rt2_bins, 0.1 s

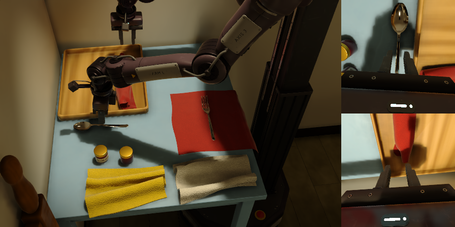R 428 -267 132, 5 -10 -99, 100 1 5, 32. L 534 37 57, 11 0 -99, -9 -100 -1, 24. Base. Camera 405 903 1039, -8 -65 -75, -99 12 0

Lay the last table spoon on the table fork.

0 128 128 128 128 128 128 181 129 128 128 128 128 128 199 128 128 128
